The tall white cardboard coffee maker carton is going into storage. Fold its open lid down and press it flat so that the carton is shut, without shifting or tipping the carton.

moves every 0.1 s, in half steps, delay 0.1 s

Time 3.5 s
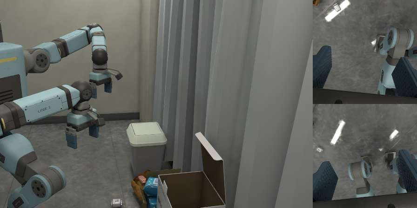C520 R441630502500600500447500415094e365595437 L438624612500600500447500415094e414563708

hold
Le503520503
Le506546508
Le508560507
Le509560505
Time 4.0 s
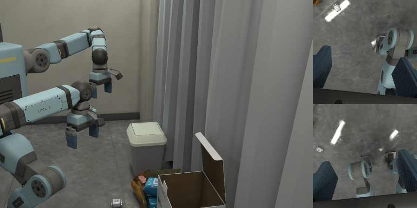C520 R441630502500600500447500415094e365595437 L438624612500600500447500415094e414568709

Le508550503
Le506542502
hold
Le504522499
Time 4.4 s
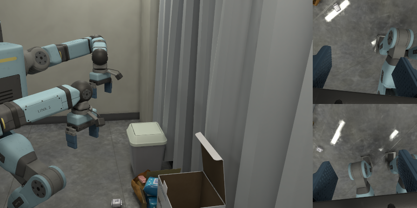C520 R441630502500600500447500415094e365595437 L438624612500600500447500415094e416580710

hold
Le504516499
L502502501500500500460
L516502495499498497460
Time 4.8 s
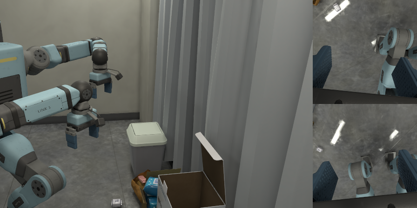C520 R441630502500600500447500415094e365595437 L438624612500600500447500415094e416583709

L535506489499494496460
L558510484499490491500
L577514479498486487460e537554472
L591514476498484487460e539562467
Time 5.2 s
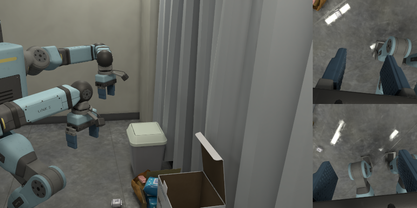C520 R441630502500600500447500415094e365596437 L450626609506600499453502412049e422593705

L600514473497484484460e543564455
L604522474497482484473e539564454
L606520473498482482500e538560451
L604520472498482482500
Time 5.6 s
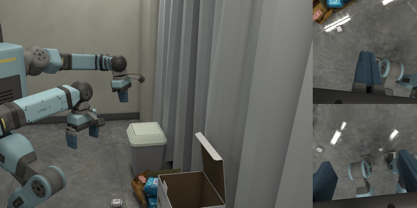C520 R441630502500600500447500415094e365596437 L469629604516599499464504407000e429604698

L604520474498482482500
L605520476498482482500
L608522475498482482500
L606522475498482482500
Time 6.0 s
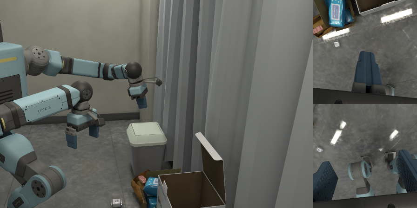C520 R441630502500600500447500415094e365595437 L495635597529596500479506402000e438617683

L605522476498482482500e526538443
L606524479496482480500
L606526481496482480500
L603526482498482482500
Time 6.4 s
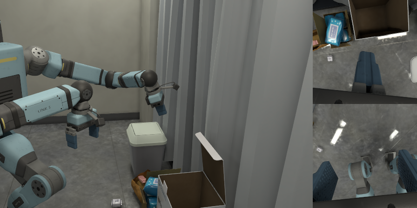C520 R441630502500600500447500415094e365595437 L518640592541591503494506400000e444624670

L603526482498482482500
L604530485498482482500
L604532485498482482500
L603534488498482482500
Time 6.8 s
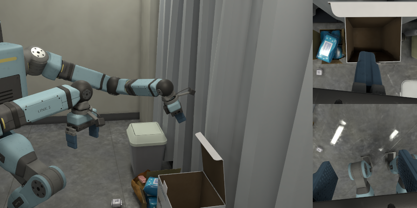C520 R441630502500600500447500415094e365595437 L538646589549587507506505400000e448627659

L602534492496482482500
L596536497498484482500
L587538498499486485500
L576534500498490489500
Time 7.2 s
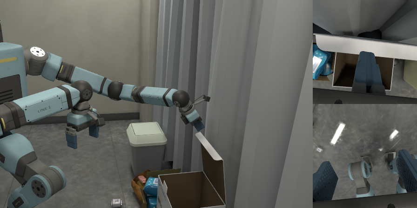C520 R441630502500600500447500415094e365595437 L560654588558581513519501402000e453628643

L562530504
L546526507
L534520505
L520510505
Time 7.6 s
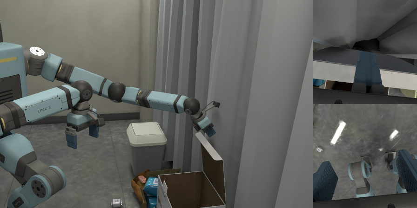C520 R441630502500600500447500415094e365595437 L573660588560579514522500403000e456625628

hold
L502500501
hold
hold
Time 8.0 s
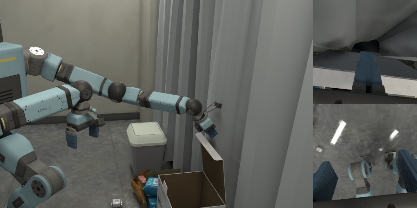C520 R441630502500600500447500415094e365595437 L574661588560579513522500403000e456625627

L504510501
L509524503502500501500
L508538503
L501544503
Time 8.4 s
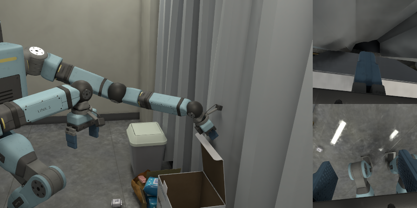C520 R441630502500600500447500415094e365595437 L575665589560579514522500403000e456625625

L480542497e489520521
L455532489
L434530488499500504500
L427536486497500509500
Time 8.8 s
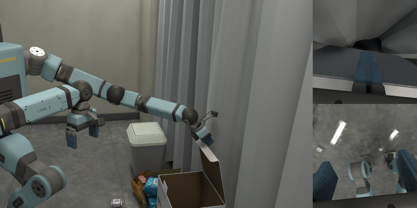C520 R441630502500600500447500415094e365595437 L566673587559579514522500403000e453632632

L421546484497500516500
L417558483497500520500
L418570481494500523500
L422578482494500525500
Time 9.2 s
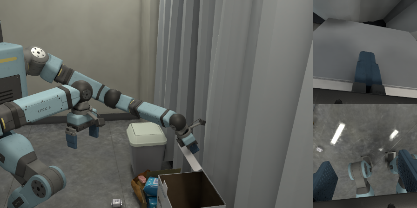C520 R441630502500600500447500415094e365595437 L551682583550586512522500402000e449638639

L431588485494500525500
L441592488496500524500
L453592490496500524500e486524485
L465592492495500521500
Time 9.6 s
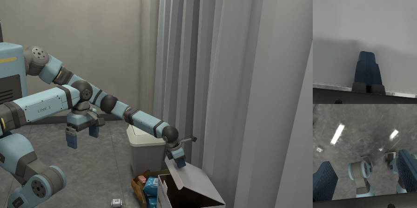C520 R441630502500600500447500415094e365595437 L535704580531595508522501402000e443647639

L477580494495500520500
L482568496497500516500
L490552499497500509500
L494540500
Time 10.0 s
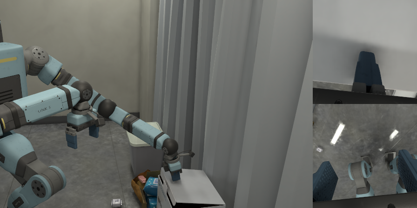C520 R441630502500600500447500415094e365595437 L531720579520598505522500402000e442651632

L496526499
L498520499
L500514500
L500512500
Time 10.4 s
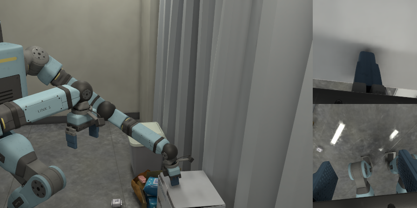C520 R441630502500600500447500415094e365595437 L531724579520598505522500402000e441652630

L500508500
L498508499
L500508500
L500508500
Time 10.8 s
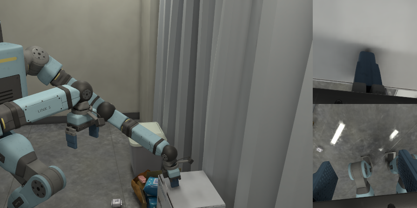C520 R441630502500600500447500415094e365595437 L531726579520598505522500402000e441652629

L500508500
L500512500
hold
hold
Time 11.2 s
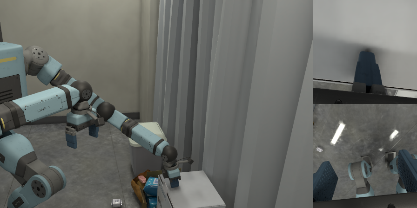C520 R441630502500600500447500415094e365595437 L531726579520598505522500402000e441652629

L497490501
L496464501501500498540
L490434503501500498540
L481418506500500500540e504484558
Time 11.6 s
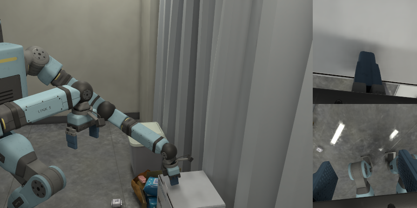C520 R441630502500600500447500415094e365595437 L529719579521598505522500402008e441652634

L467420510500500500540
L456426512499500502540
L444434515499500502540
L435442518500500500526
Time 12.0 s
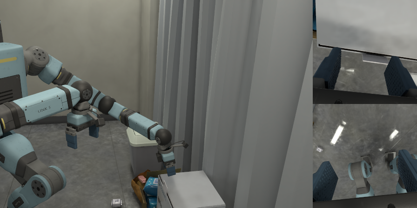C520 R441630502500600500447500415094e365595437 L520702582521598505522500402088e439649649

L426454519
L425462521
L437474517
L452486511e488490536
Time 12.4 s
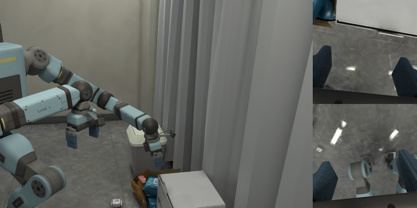C520 R441630502500600500447500415094e365595437 L506694585521598505522500402094e435648660

L475494506
L492498504
hold
hold
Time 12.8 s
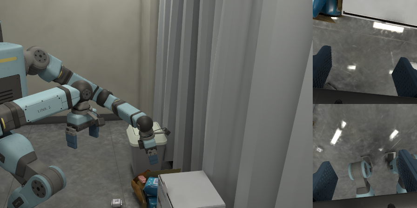C520 R441630502500600500447500415094e365595437 L502693587521598505522500402094e433647666

hold
hold
hold
hold
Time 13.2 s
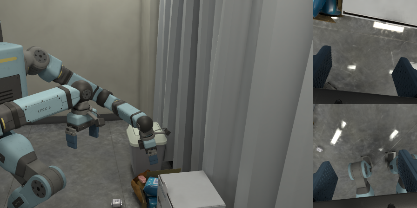C520 R441630502500600500447500415094e365595437 L502693587521598505522500402094e433647665

hold
hold
hold
hold
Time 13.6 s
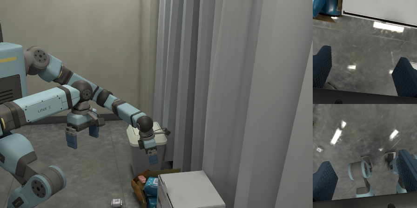C520 R441630502500600500447500415094e365595437 L502693587521598505522500402094e433647665

done
